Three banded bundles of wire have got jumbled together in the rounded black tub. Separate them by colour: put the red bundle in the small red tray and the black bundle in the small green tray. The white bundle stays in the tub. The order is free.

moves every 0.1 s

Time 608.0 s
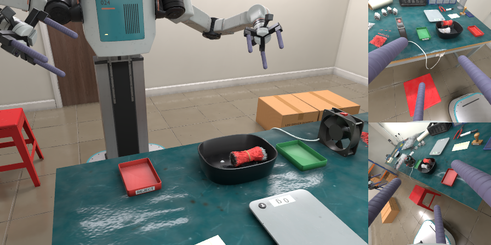C526 R422545440588541476480486403116e297498522 L579568538497549413405471487116e538563678

R499499501 L499499501
L498500496
L495501488501501501500
L492502476503501502500
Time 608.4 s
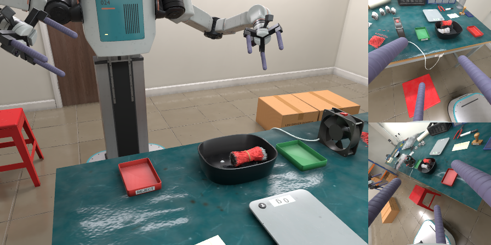C526 R422545440588541476480486403116e297498522 L577568534496550414406470487116e540562677

L488504464504502502496
L485506456505502502500
L485506454505502503500
L485505456505503503490
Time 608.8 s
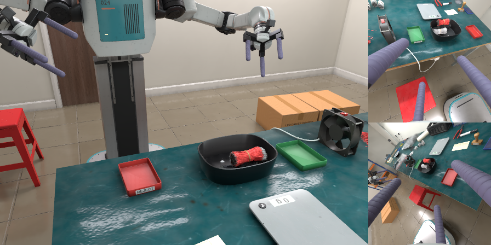C526 R422545440588542476480486403116e297498522 L572571517491556417406467488112e556553664

L486504459505503503500
L486504460505502503493
L487504464505502503500e526467460
L488503468504502503500
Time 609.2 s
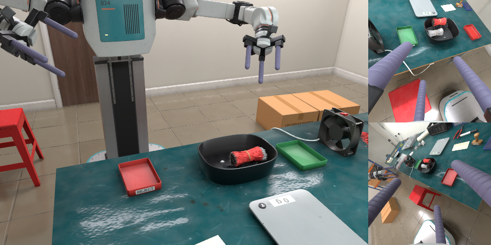C526 R422545440588541476480486403116e297498523 L566574497484562423408463489097e570538646

L490502470503502503492
L490502471504502503500
L490503470504502503500
L489503469504502503500
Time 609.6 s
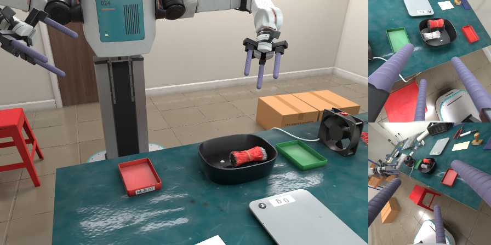C526 R422545440588541476480486403116e297498523 L561576484479566428409460489089e576521629

L488503467504502503493
L487504464504502503500
L486505461505503503493
L485506457505503504500
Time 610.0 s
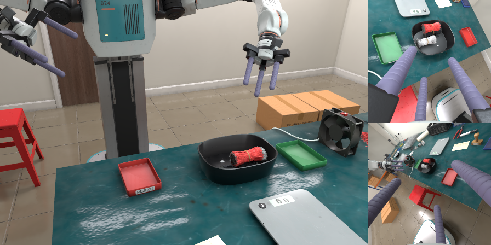C526 R422545440588541476480486403116e297498523 L556578467473571435411456490075e576508607

L483507453506503504492
L482508451506503504500
L481509450505503505493
L482512452505503505500
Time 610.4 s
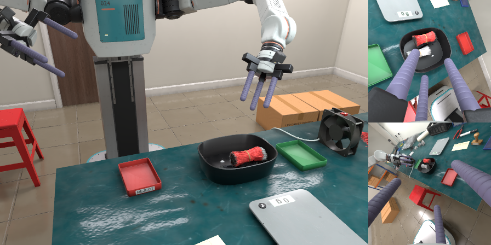C526 R422545440588541476480486403116e297498523 L548583445464574443414451490060e570507579

L482513455504503504495
L483515461503503503500
L485518468503502503500
L489517479
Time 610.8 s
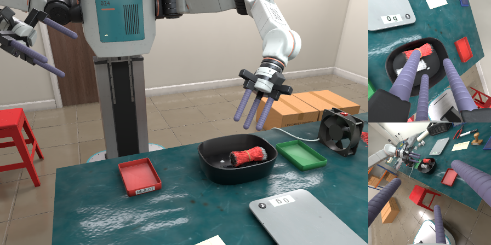C526 R422545440588541476480486403116e297498523 L541590428458576450416447490055e559515557

L493513489
L498506497
L499501501500500500500
L500499501
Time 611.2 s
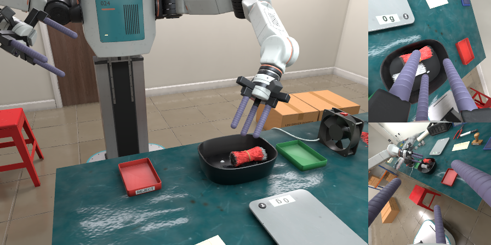C526 R422545440588541476480486403116e296498523 L539593426458576450416447490055e557518553

hold
hold
L499503499
L495509496499501499500
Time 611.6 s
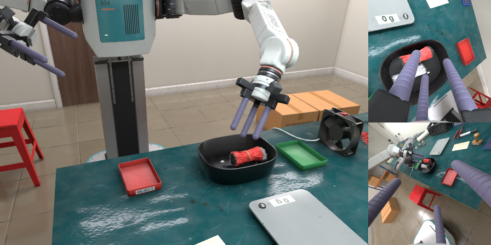C526 R422545440588541476480486403116e296498523 L539595425458576450416447490055e556518552

L490516491
L487522487499502499500
L488521487
L490517489
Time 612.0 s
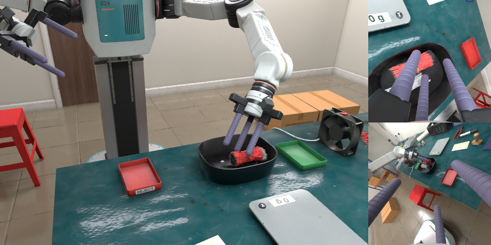C526 R422545440588541476480486403116e297498523 L534604420458576450415448493055e551525546

L492511492
L494508495
L496506497
L497504498
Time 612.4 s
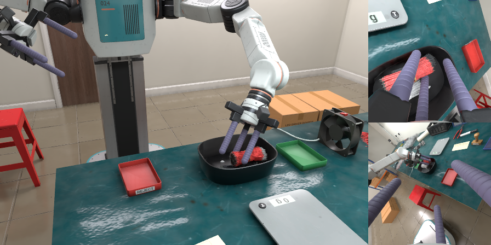C526 R422545440588541476480486403116e296498523 L531607417458576450415448492055e547529543

L499502499
hold
L500499502
L500499502499500500460
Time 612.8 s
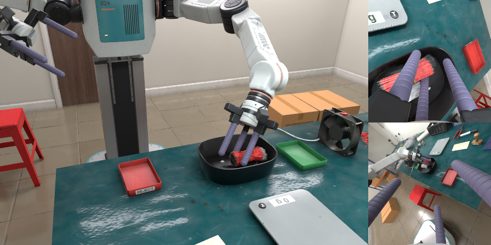C526 R422545440588541476480486403116e296498523 L531608416458576450415448493055e546529542

L501499502499500500460
L500499502500500500460
L500498501500500500460
L500498501500500500460
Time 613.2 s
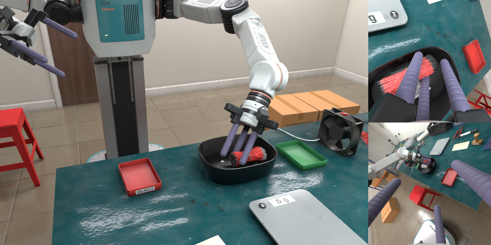C526 R422545440588541476480486403116e296498523 L531608416458575450415448493045e547530542

L500499502500500500460
hold
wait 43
L500498502
L500494502
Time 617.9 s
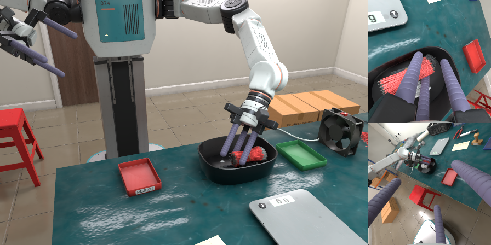C526 R422545440588541476480486403116e296498523 L531608417458576450415448493045e547530542

L499488503
L497480503
L495473504
L493474503
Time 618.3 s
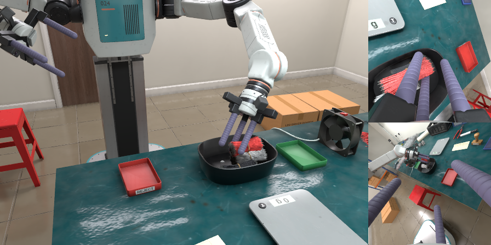C526 R422545440588541476480486403116e296498523 L530599417458575449415448493045e549524544

L493481502
L494489501
hold
hold
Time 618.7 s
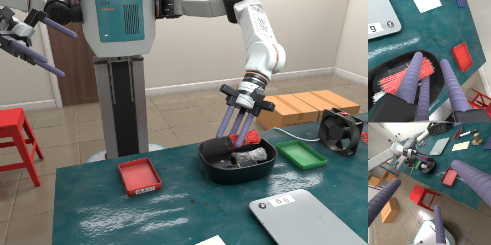C526 R422545440588541476480486403116e296498523 L528596417458576450415448493045e549521545

hold
hold
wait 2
L500498503
hold
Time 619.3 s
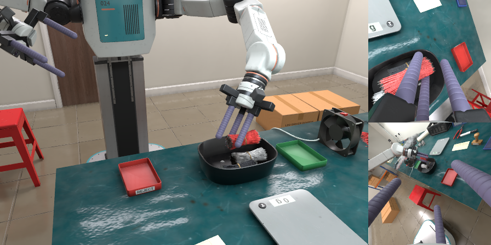C526 R422545440588541476480486403116e296498523 L527596418458575450415448493045e549521545

hold
hold
L500498501
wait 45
L496499501500497499500
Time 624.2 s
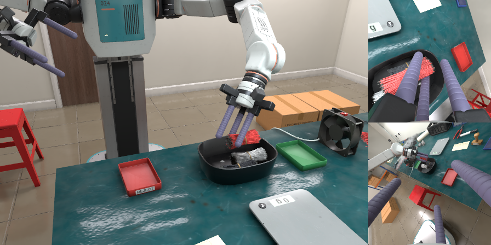C526 R422545440588541476480486403116e296498523 L527595418458575450415448493045e549521545

L491499499501493499500
L485499498503489499500e491484493
L481500496504486499500e486480490
L479500496503483500500e482475488
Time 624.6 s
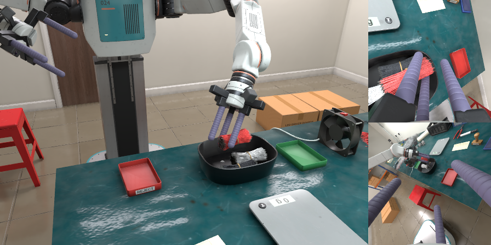C526 R422545440588541476480486403116e296498523 L521596416467578447417449478045e547514543

L478500496503481501500e477472487
L480499496503481501500e471471485
L480499497502481501500
L481500497502481502500
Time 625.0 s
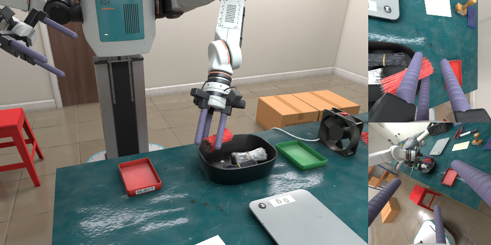C526 R422545440588541476480486403116e296498523 L512597414481579442428449454045e536500538

L481499497501481503500
L481499497501481503500
L482500498501482504500
L482499497500482505500
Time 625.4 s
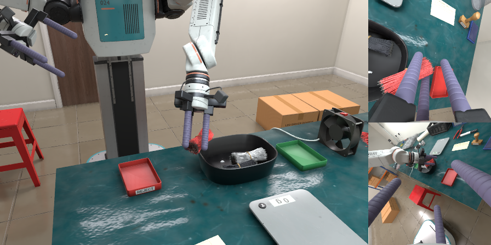C526 R421545440588541476480486403116e297498523 L504597412493580440446446435045e517491532

L482500497500481505500e455493489
L481500497500481505500e458498490
L481501497499482506500e462502491
L481502498499482507500e466505491
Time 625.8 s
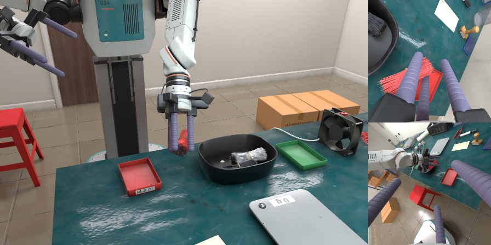C526 R421545440588541476480486403116e297498523 L495598410503579439471442424045e499488528

L481504498499482507500e469508492
L480505498499483507500e473510493
R501499502 L480506498499483508500e478513493
L480507498499483508500e482515493
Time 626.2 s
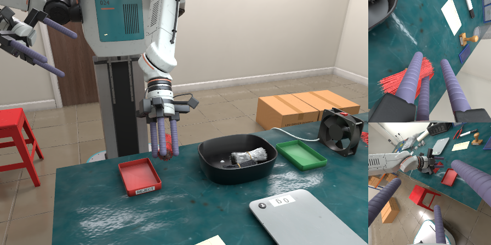C526 R422545440588541476480486403116e297497523 L486600408510579440499440420045e487490525

L481509497499483508500e485518493
L481512498499483509500e487520493
L482515499499484509500
L484519499499486508500
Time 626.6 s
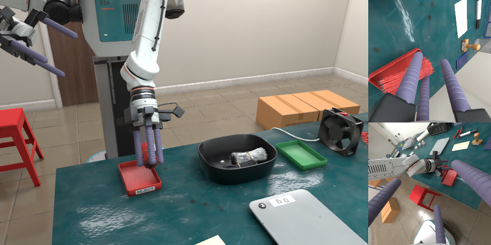C526 R422545440588541476480486403116e297497523 L478606406514580442526441424045e480497523

L486523499499489507500e493528492
L491522500499494504500e499525494
L496517500e502521495
L499511501e504516496
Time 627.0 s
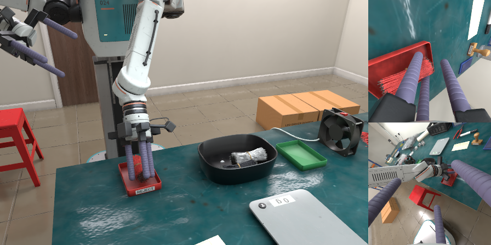C526 R422545440588541476480486403116e297497523 L473616406515581443538442428045e478506521

L500506502e506512497
L500503503e504508498
Le501505499
hold
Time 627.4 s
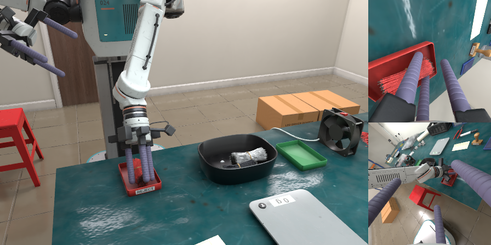C526 R422545440588541476480486403116e297497523 L473618406515581443538442428045e479508520

hold
hold
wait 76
L501499501500500500511
hold
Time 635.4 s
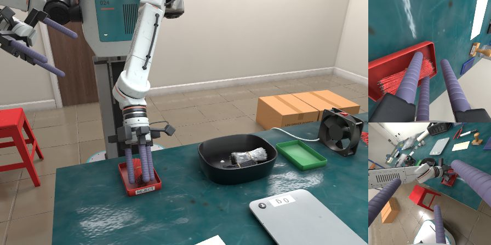C526 R422545440588541476480486403116e297497523 L473618406515581443538442428045e479508520

hold
hold
L500497502
L499490505
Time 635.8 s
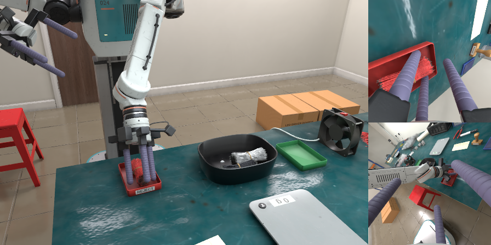C526 R422545440588541476480486403116e297497523 L473618406515581443538442428056e479508520

L498481509
L497468514
L496460517500502498500e504464511
L497458514499508494500
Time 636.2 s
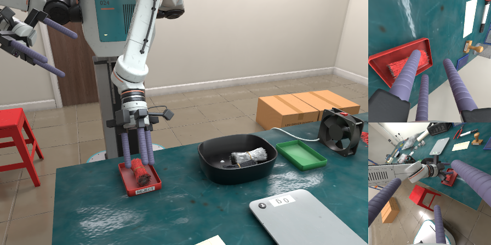C526 R422545440588541476480486403116e297497523 L472606411516580442536441428056e478494524

L500462511499513491500e508471511
L508468509499515490500e515476510
L517474509499516490500
L524482508500516490500
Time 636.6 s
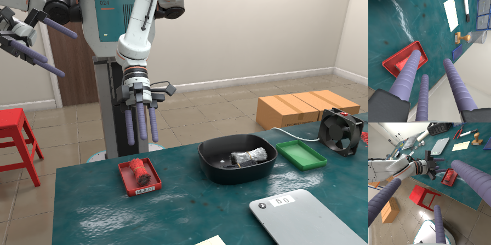C526 R422545440588541476480486403116e297497523 L475592414514577438511436424056e482481530

L528488508500515489500
L529493508501515490500
L529495508502516490497
L530497507502516490500
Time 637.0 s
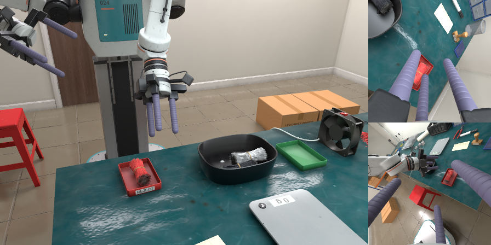C526 R421545440588541476480486403116e297498523 L487588417511576436482438424056e491476533

L529499507502516491500
L528499507502516492500
L527499508503515492500
L525500507503515493500
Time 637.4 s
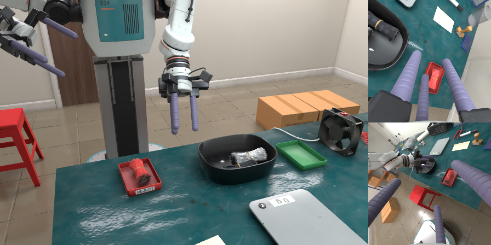C526 R422545440588541476480486403116e297498523 L499588420506577436456445429053e508476536

L523500507503515494500e554519509
L523500507503514495500e555525511
L523500506503514495500e552529512
L522500506504514495500e546532512
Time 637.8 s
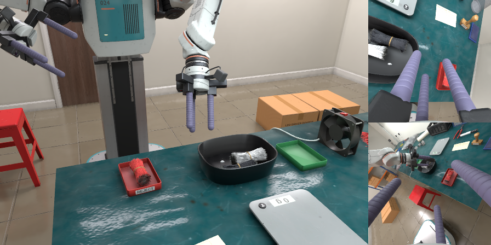C526 R422545440588541476480486403116e297498523 L509588422499580440437453438053e530485542

L522500506504514496500e540533512
L522501507504514496500e535534512
L523502506503515497500e530534511
L524503506504515498500e524535509
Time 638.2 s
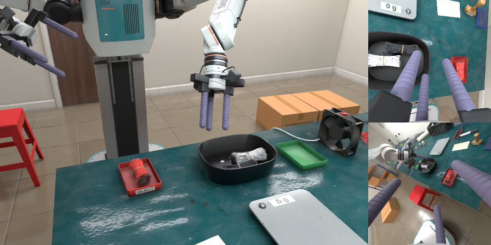C526 R422545440588541476480486403116e297498523 L519589424492584446423460451053e546498548

L524505506504515498500e519536506
L523508504504516498500e513537502
L523511503504516499500e507536498
L518516501504515499500e498530492
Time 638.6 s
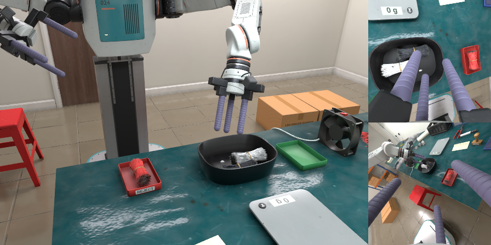C526 R422545440588541476480486403116e297498523 L530593426482587454412465467053e553512550

L511520499503513499500
L502518497502509500500
L499514497
L498507498
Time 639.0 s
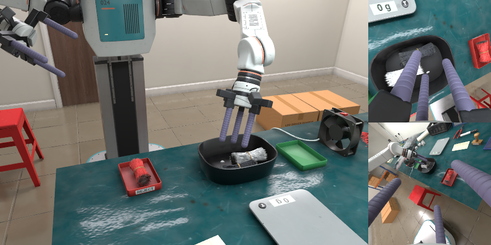C526 R422545440588541476480486403116e297498523 L532600424477589461408466478053e550520545

hold
hold
hold
L499505498
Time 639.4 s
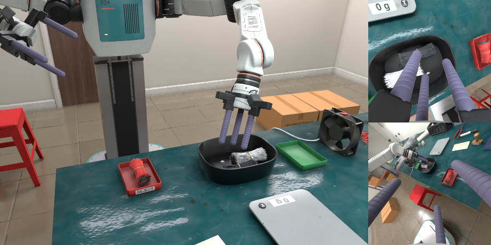C526 R422545440588541476480486403116e296498523 L532602424477589460408466478053e550521545

L497512495500501500497
L494520491
L494524489
L494522491
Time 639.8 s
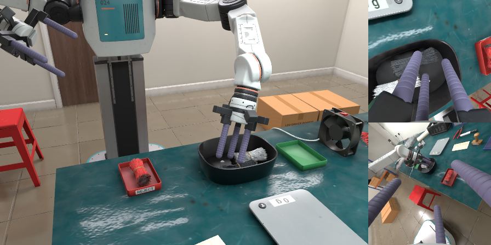C526 R422545440588541476480486403116e297498523 L530611419476589461408466479050e544527540

L495517493
L497512495
L497509497
L498507498
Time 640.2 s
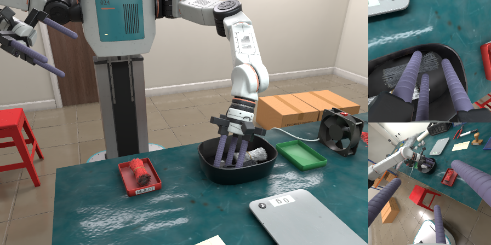C526 R422545440588541476480486403116e297498523 L528617417476589461408466479050e540532537

L499505499
hold
hold
hold
L500499501500500500460
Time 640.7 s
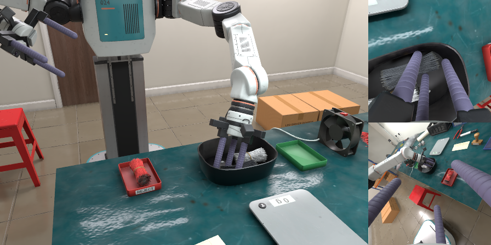C526 R422545440588541476480486403116e297498523 L528618416477589461408466479050e539533536

L500499501500500500460
L500499502500500500460
L499499502500500500460
L500499502500500500490
